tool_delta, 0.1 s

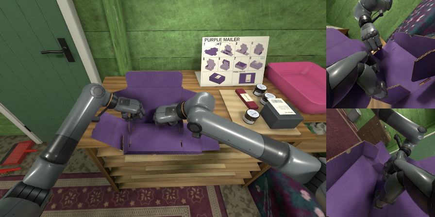R -5 488 397, -14 92 38, -99 -16 3, 11, tips 17 15 108, 25 42 64, 6 44 75, -13 40 67. L -110 502 432, 24 96 16, -97 25 0, 10, tips 17 -17 107, 25 -42 64, 6 -44 75, -13 -40 67. Base. Head 0 45. Camera 581, 0 70 71, 100 0 0

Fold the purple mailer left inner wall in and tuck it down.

R500495480494501518501t500500500i500500500m500500499r500500499 L500503511502501500501t501501500i500501501m500500500r500500499 B500500500
